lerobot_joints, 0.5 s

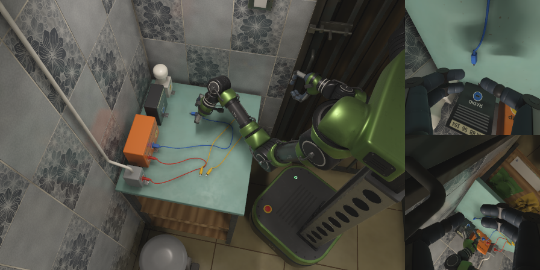R joints -34 -43 143 -64 -43 -95, 377 -140 955, 67 18 -72, -73 32 -60, 24, tips 0 -21 130, 12 20 130, -12 20 130. L joints -10 17 92 -33 -105 -49, 640 191 864, 51 -3 -86, -45 84 -30, 24, tips 0 21 130, 12 -20 131, -12 -20 131. Torso joints 609. Base. Camera 36 731 2156, 34 -32 -89, -71 -70 -2
{"right_j1.pos": -34.2, "right_j2.pos": -43.3, "right_j3.pos": 143.3, "right_j4.pos": -64.0, "right_j5.pos": -42.8, "right_j6.pos": -95.4, "right_grip.pos": 19, "right_thumb_x.pos": 0.0, "right_thumb_y.pos": -20.9, "right_thumb_z.pos": 129.9, "right_index_x.pos": 11.5, "right_index_y.pos": 20.2, "right_index_z.pos": 130.2, "right_middle_x.pos": -11.5, "right_middle_y.pos": 20.0, "right_middle_z.pos": 130.3, "left_j1.pos": -9.8, "left_j2.pos": 17.1, "left_j3.pos": 91.6, "left_j4.pos": -33.2, "left_j5.pos": -105.0, "left_j6.pos": -49.3, "left_grip.pos": 19, "left_thumb_x.pos": 0.0, "left_thumb_y.pos": 21.0, "left_thumb_z.pos": 129.7, "left_index_x.pos": 11.5, "left_index_y.pos": -19.8, "left_index_z.pos": 130.8, "left_middle_x.pos": -11.5, "left_middle_y.pos": -19.8, "left_middle_z.pos": 130.8, "t1.pos": 609.0, "forward.pos": 0.0, "left.pos": 0.0, "turn_left.pos": 0.0}

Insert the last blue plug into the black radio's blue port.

{"right_j1.pos": -34.2, "right_j2.pos": -43.3, "right_j3.pos": 143.3, "right_j4.pos": -64.0, "right_j5.pos": -42.8, "right_j6.pos": -95.3, "right_grip.pos": 19, "right_thumb_x.pos": 0.0, "right_thumb_y.pos": -20.8, "right_thumb_z.pos": 129.9, "right_index_x.pos": 11.5, "right_index_y.pos": 20.3, "right_index_z.pos": 130.1, "right_middle_x.pos": -11.5, "right_middle_y.pos": 21.0, "right_middle_z.pos": 130.9, "left_j1.pos": -9.1, "left_j2.pos": 17.9, "left_j3.pos": 89.1, "left_j4.pos": -30.8, "left_j5.pos": -105.9, "left_j6.pos": -45.8, "left_grip.pos": 19, "left_thumb_x.pos": 0.0, "left_thumb_y.pos": 20.9, "left_thumb_z.pos": 130.1, "left_index_x.pos": 11.5, "left_index_y.pos": -20.0, "left_index_z.pos": 131.0, "left_middle_x.pos": -11.5, "left_middle_y.pos": -20.0, "left_middle_z.pos": 131.0, "t1.pos": 609.0, "forward.pos": 0.0, "left.pos": -0.1, "turn_left.pos": 0.0}
